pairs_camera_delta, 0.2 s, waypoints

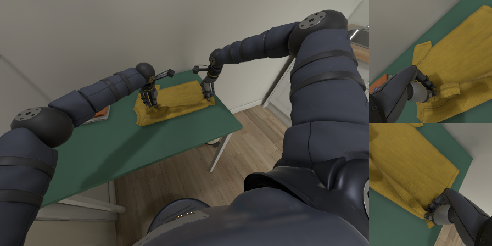R 129 -138 724, 19 88 44, -35 -36 87, 0, tips 15 39 125, 20 52 126, 4 49 126, -13 47 121, -28 49 109. L -153 -97 673, 8 76 65, 38 58 -72, 0, tips 14 -39 125, 20 -52 126, 5 -51 126, -12 -48 122, -27 -49 110. Base. Head -23 52. Camera 530, 0 -61 -79

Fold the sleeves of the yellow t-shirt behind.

R: position x=-1 y=+2 z=+7 rotation rx=-1.3 ry=+0.4 rz=-0.3 thumb thumb_x=+4 thumb_y=+35 thumb_z=-18 index index_x=-1 index_y=-20 index_z=-9 middle middle_x=+1 middle_y=-9 middle_z=-6 ring ring_x=+0 ring_y=+0 ring_z=+0 little little_x=+0 little_y=+1 little_z=+0 | L: position x=-2 y=+3 z=+12 rotation rx=-0.5 ry=+0.1 rz=-0.4 thumb thumb_x=+4 thumb_y=-36 thumb_z=-18 index index_x=-1 index_y=+20 index_z=-9 middle middle_x=+0 middle_y=+10 middle_z=-5 ring ring_x=+0 ring_y=+0 ring_z=+0 little little_x=+0 little_y=+0 little_z=+0
